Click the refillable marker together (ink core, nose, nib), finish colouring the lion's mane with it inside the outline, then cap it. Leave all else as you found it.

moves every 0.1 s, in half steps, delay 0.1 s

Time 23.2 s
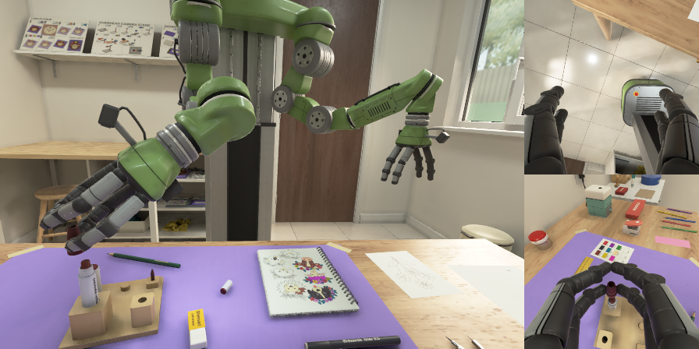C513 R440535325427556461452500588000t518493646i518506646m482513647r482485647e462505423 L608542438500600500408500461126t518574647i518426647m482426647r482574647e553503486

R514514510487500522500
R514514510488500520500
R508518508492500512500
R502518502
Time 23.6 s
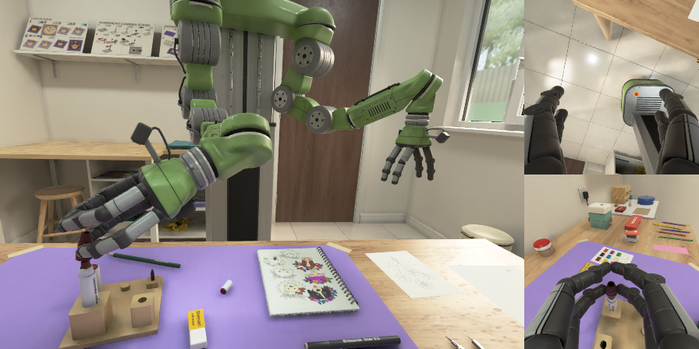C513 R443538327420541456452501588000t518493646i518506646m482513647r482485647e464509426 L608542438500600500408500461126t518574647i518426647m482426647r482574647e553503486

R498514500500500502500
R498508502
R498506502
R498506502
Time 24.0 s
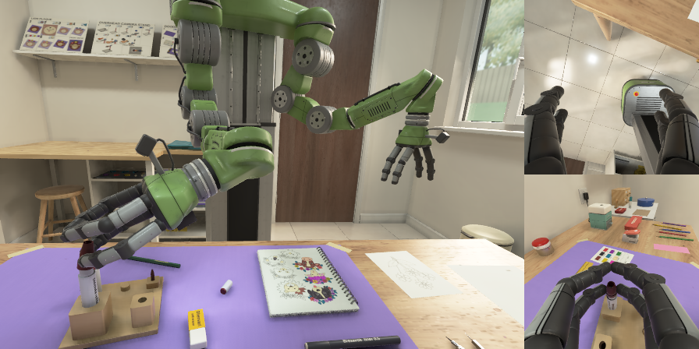C513 R442541327420540456452500588000t518493646i518506646m482513647r482485647e464510426 L608541438500600500408500461126t518574647i518426647m482426647r482574647e553503486

hold
hold
hold
R494500500506500486500
R490500498513500476500
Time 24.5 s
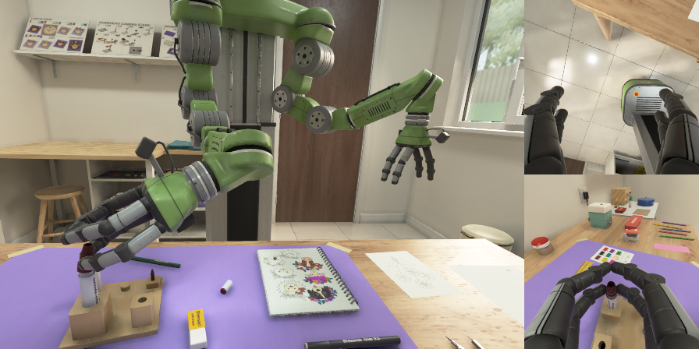C513 R442542327420540456452500588000t518493646i518506646m482513647r482485647e464510426 L608542438500600500408500461126t518574647i518426647m482426647r482574647e553503486

R494502498508500482500
R498504500
Rt500498499i500501499m500497498r500503498
Rt500492500i500508500m500503499r500498499
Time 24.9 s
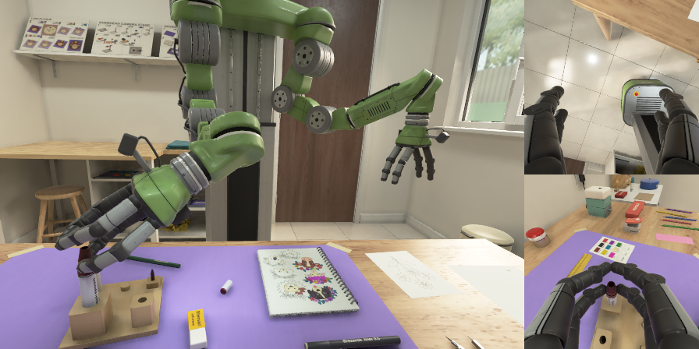C513 R441543327425552459452501588000t518493646i518506646m482513647r482485647e463509425 L608541438500600500408500461126t518574647i518426647m482426647r482574647e553503486

R500500502t500488501i500513501m500506500r500495500
Rt500489501i500512501m500506500
hold
Rt500498500
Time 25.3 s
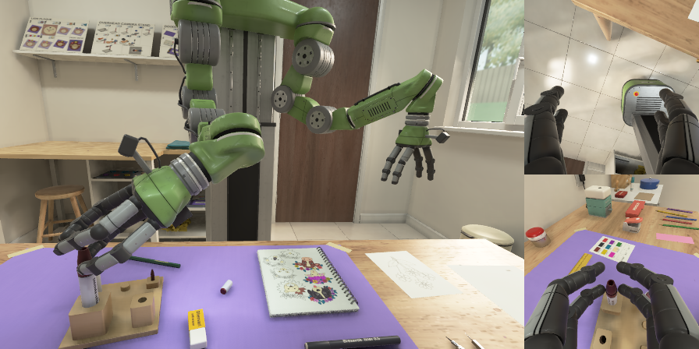C513 R441543327425552459452501588018t518482647i518517646m482518647r482482646e463509425 L608542438500600500408500461126t518574647i518426647m482426647r482574647e553503486

hold
R498494502
R500474502498500506500
R500454504496500512500
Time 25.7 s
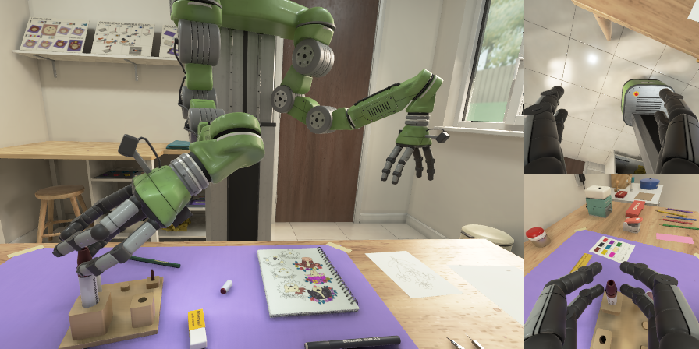C513 R441542327425551459452501588024t518480647i518520646m482520646r482480647e463509425 L608542438500600500408500461126t518574647i518426647m482426647r482574647e553503486

R498462510492500518500
R494480516489500522500
R491496522492500514500
R489502522
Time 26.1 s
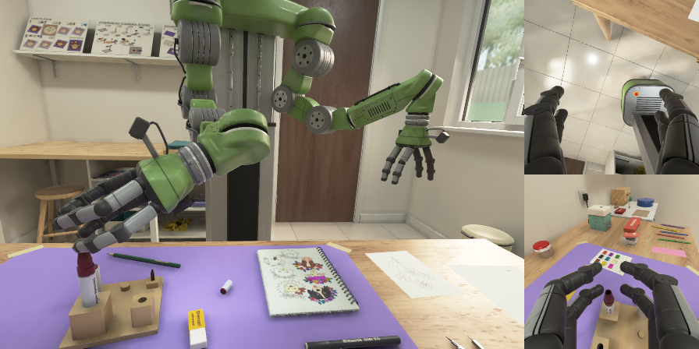C513 R441535328419540456452500588024t518480647i518520646m482520646r482480647e463509428 L608542438500600500408500461126t518574647i518426647m482426647r482574647e553503486

R492506514500502502500
R496508506
R498512500
R500516500
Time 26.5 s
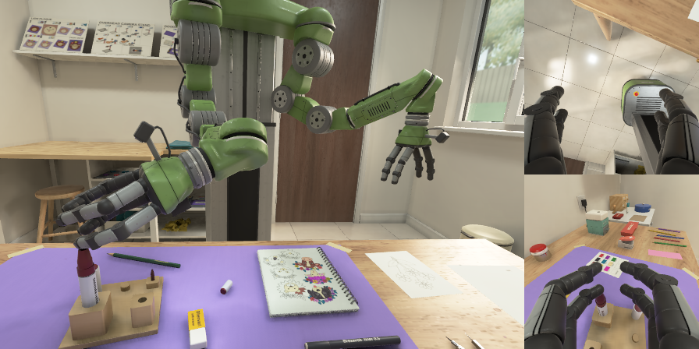C513 R439537331418537456453500588024t518480647i518520646m482520646r482480647e462511430 L608541438500600500408500461126t518574647i518426647m482426647r482574647e553503486

R500520502
R498524504
R496524504 L498498500
Rr500498501
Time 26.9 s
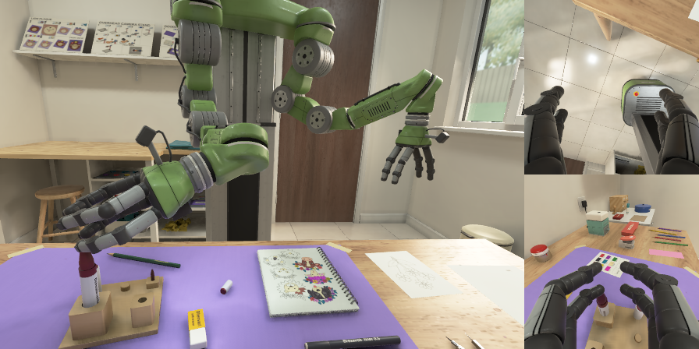C513 R440537331418536456453501588024t518480647i518520646m482520646r482482646e462511430 L608542438500600500408500461126t518574647i518426647m482426647r482574647e553503486

Rr500497501
hold
R496518504r500497502
R496492504r500497502
R500468508506500498500t500503500i500498500m500498500r500500501
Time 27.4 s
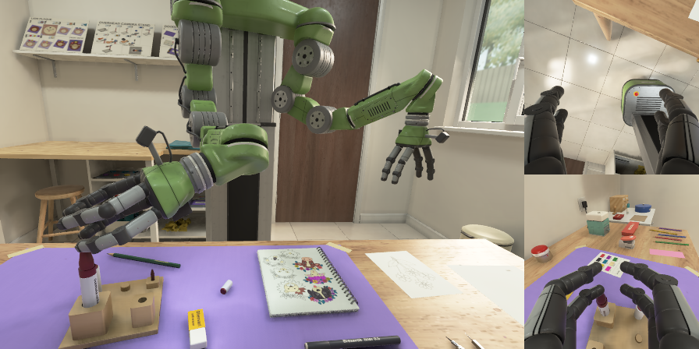C513 R440537331418536455453502588024t518480647i518520646m482520646r482481646e462511430 L608541438500600500408500461126t518574647i518426647m482426647r482574647e553503486

R515466526504500494500t500502500
R535486553506500490500t500505498i500493498m500493498r500508497
R543506563506500490500t500502500i500498500m500498500r500503500
R541520559506500490500t500502500i500498500m500498500r500503500
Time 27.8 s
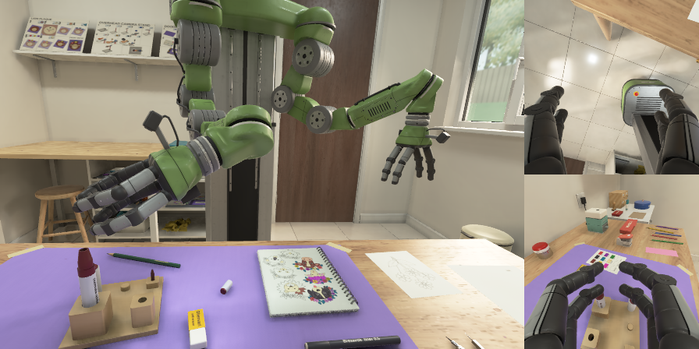C513 R444533337420542457452500588019t518483646i518517646m482517646r482481646e462510434 L608541437500600500408500461126t518574647i518426647m482426647r482574647e553503486

R533544547506502488500t500504499i500495498m500495498r500505498
R523562535508502488500t500501500i500500501m500499500r500501500
R513574522508500488500t500503499i500495499m500495499r500505499
R506574512506500488500t500498501i500502502m500502502r500498502
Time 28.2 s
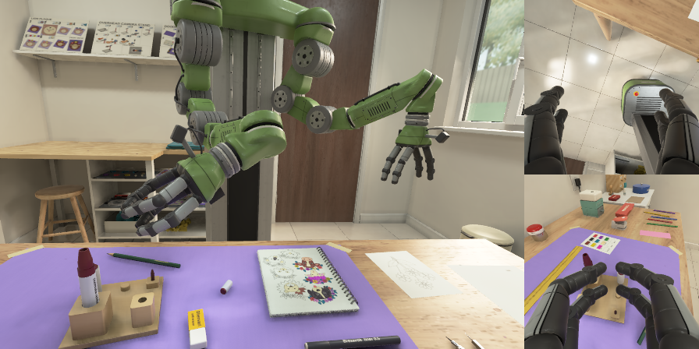C513 R451542347424550459453500588011t518486645i518513645m482513645r482486645e461511440 L608541438500600500408500461126t518574647i518426647m482426647r482574647e553503486

R502560506504500490500i500502501
R500542504504500492500m500503501
R498522502r500499500
R498506502
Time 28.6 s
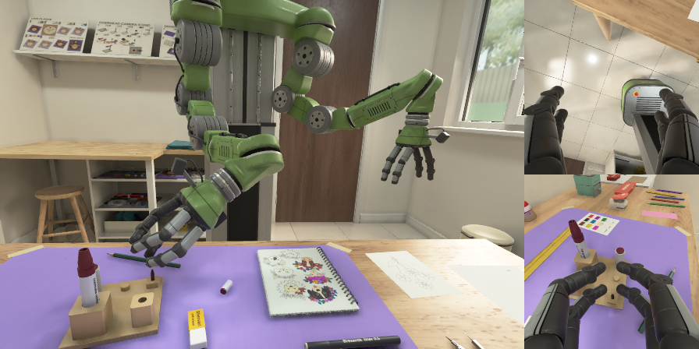C513 R452556349427557461453500588014t518485646i518515647m482515647r482485647e461514440 L608541438500600500408500461126t518574647i518426647m482426647r482574647e553503486

R500500502
hold
R500502502
R498516502
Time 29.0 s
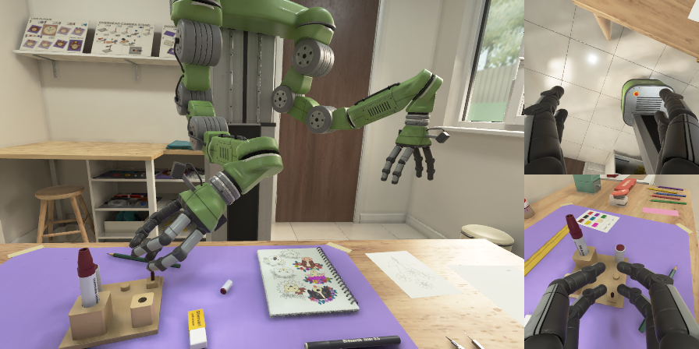C513 R452556349428557461453500588015t518485646i518515647m482515646r482485647e461515440 L608541438500600500408500461126t518574647i518426647m482426647r482574647e553503486

R498530502
R500528502
R500520500
R498510500
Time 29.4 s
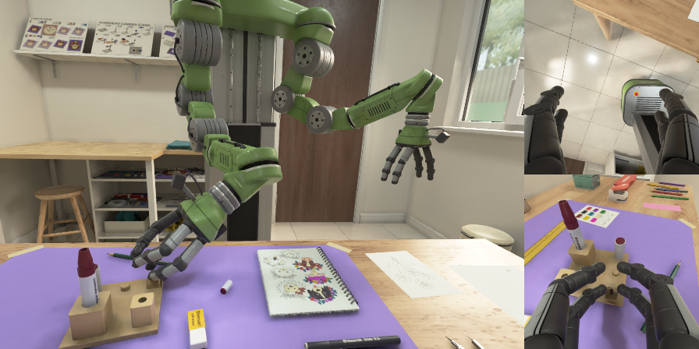C513 R452562349428557461453500588015t518485646i518515647m482515646r482485647e461516440 L608541438500600500408500461126t518574647i518426647m482426647r482574647e553503486

R498502502
hold
Rt500502500i500497500m500498500r500503500
Rt500504500i500495500m500495500r500505500
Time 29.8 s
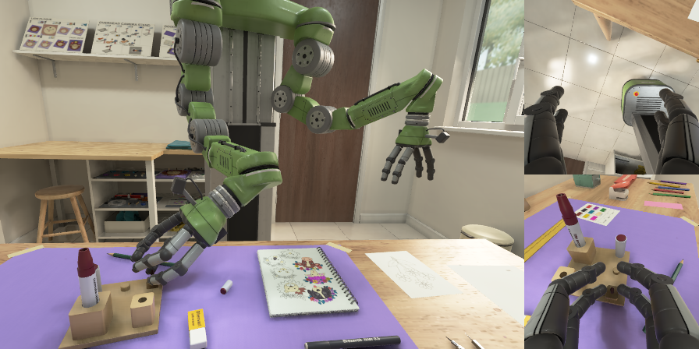C513 R452563349428557461453500588015t518485646i518515647m482515646r482485647e461516440 L608541438500600500408500461126t518574647i518426647m482426647r482574647e553503486

Rt500505500i500495500
Rt500504500i500494500m500495500r500505500
Rt500504500i500494500m500495500r500505500
Rt500504500i500494500m500495500r500505500
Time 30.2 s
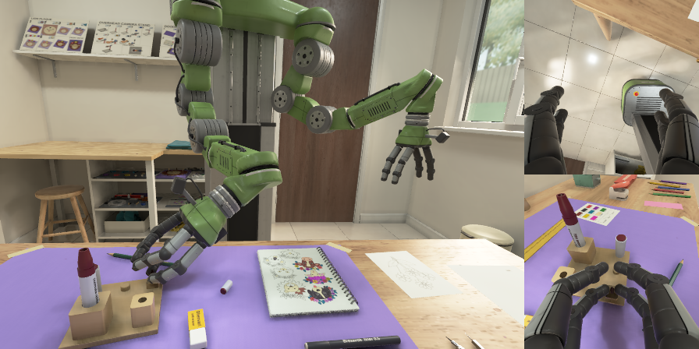C513 R452563349428557461453500588004t518490646i518509647m482510647r482490647e461516440 L608541438500600500408500461126t518574647i518426647m482426647r482574647e553503486

Rt500504501m500500499r500500499
Rt500501500i500498499m500497499r500503499
Rt500503498i500493497m500492497r500508497
Rt500506496i500488494m500487495r500513495
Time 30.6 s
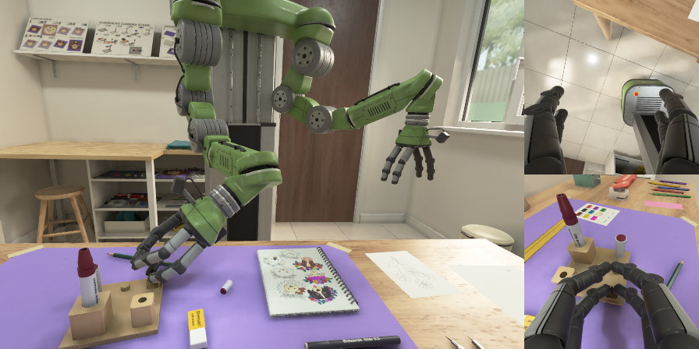C513 R452563349428557461453500588000t518492647i518506647m482510647r482491647e461516440 L608541438500600500408500461126t518574647i518426647m482426647r482574647e553503486

Rt500505497i500491495m500489495r500511495
Rt500502499i500496498m500494498r500506498
R500486502
R500470502t500502499
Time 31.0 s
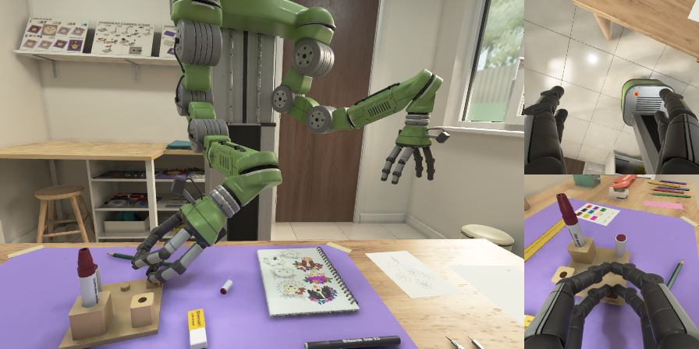C513 R452563349428557461453500588000t518493646i518505646m482509647r482492647e461516440 L608541438500600500408500461126t518574647i518426647m482426647r482574647e553503486

R498458502t500502499
R498450500
R496436498t500502499
R494422492i500497498
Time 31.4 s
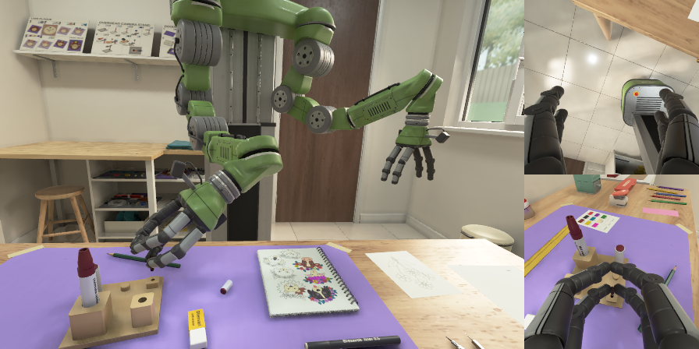C513 R452553349428557461452500588000t518492646i518505646m482509647r482492647e460513441 L608541438500600500408500461126t518574647i518426647m482426647r482574647e553503486

R486418482
R481422470
R473436455
R467450443
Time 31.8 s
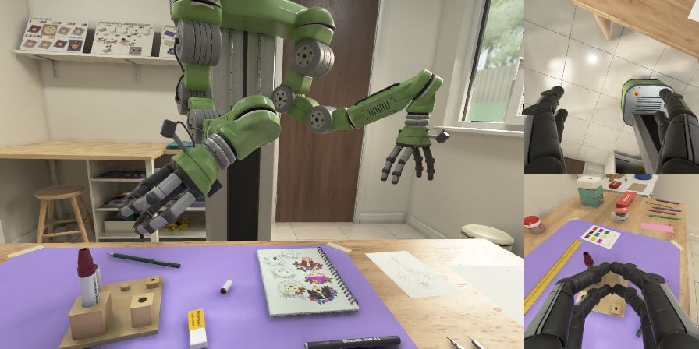C513 R450538345428557461452500588000t518492646i518505646m482509647r482492647e461509438 L608541438500600500408500461126t518574647i518426647m482426647r482574647e553503486

R461470435
R462486433
R467498443
R475506461
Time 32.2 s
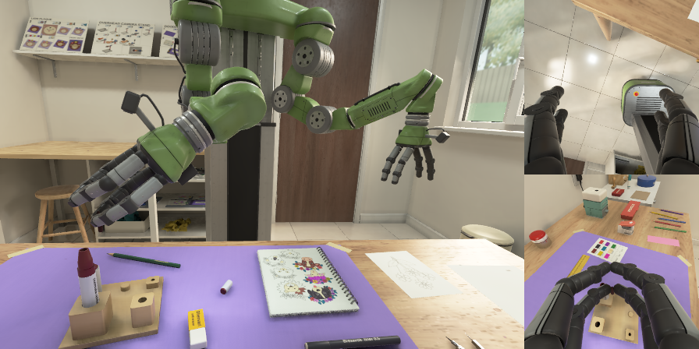C513 R442530331427557462453499588000t518492646i518505646m482509647r482492647e462505427 L608541438500600500408500461126t518574647i518426647m482426647r482574647e553503486

R486506482
hold
hold
hold
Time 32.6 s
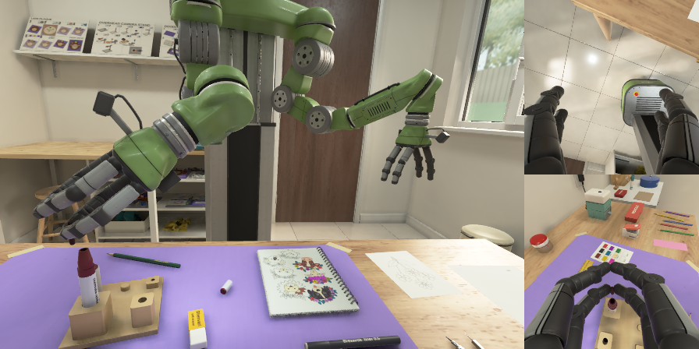C513 R439531325428557462453500588000t518492646i518505646m482509647r482492647e462505422 L608541438500600500408500461126t518574647i518426647m482426647r482574647e553503486

hold
hold
R508502506
R514504510t500503499i500495498
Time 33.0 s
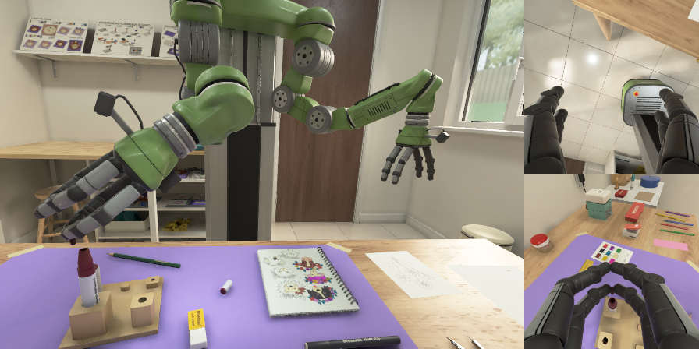C513 R440532325428557461453500588000t518492646i518505646m482509647r482492647e462505423 L608541438500600500408500461126t518574647i518426647m482426647r482574647e553503486

R510506508
R504506504
R500510502t500502499i500496498
R498512500
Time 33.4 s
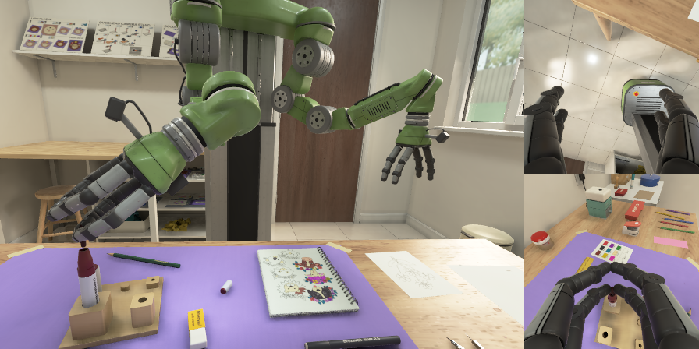C513 R441533326428557461453500588000t518492646i518505646m482509647r482492647e462506423 L608541438500600500408500461126t518574647i518426647m482426647r482574647e553503486

hold
Ri500496499
Rt500502499
hold
R500500502
R500508502
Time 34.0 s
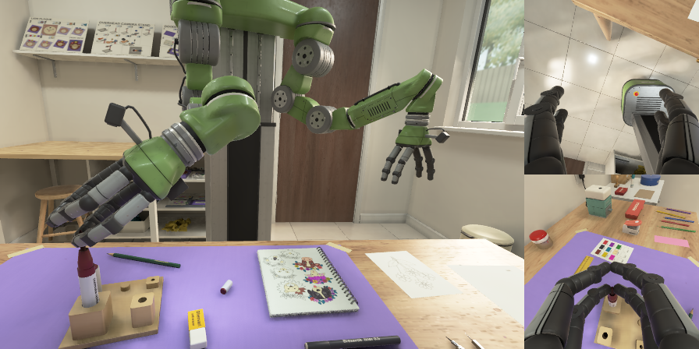C513 R441534326428557461453500588000t518492646i518505646m482509647r482492647e462506423 L608541438500600500408500461126t518574647i518426647m482426647r482574647e553503486

R500516502t500502499
R498512502t500499500i500500499m500497498r500503498
Rt500495500i500506500m500502499r500497499
Rt500493500i500511500m500506499r500493499
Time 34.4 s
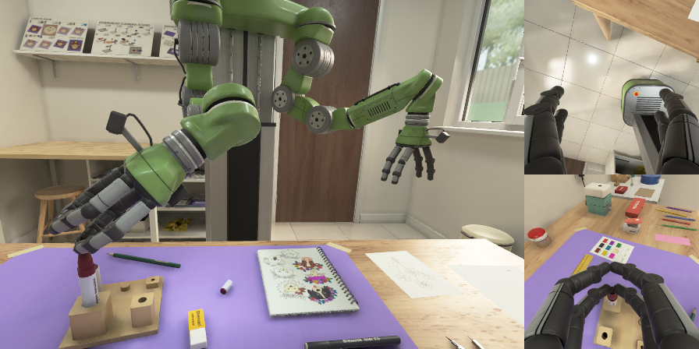C513 R441537326428557461453500588000t518491646i518505646m482510647r482491647e462507424 L608541438500600500408500461126t518574647i518426647m482426647r482574647e553503486

R500498502t500494501m500506500r500493500
hold
R500496502498500502500
R502484502494506512500
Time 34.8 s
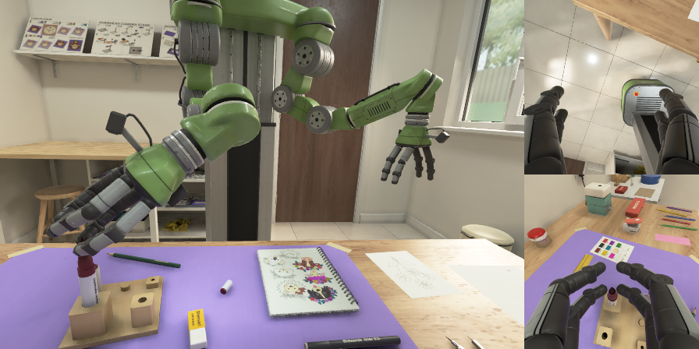C513 R441537326428557461453500588015t518484647i518515646m482515647r482485646e462507424 L608541438500600500408500461126t518574647i518426647m482426647r482574647e553503486

R504472504489512522500
R504474512487518526500
R500484518489520524500
R498494520494512516500
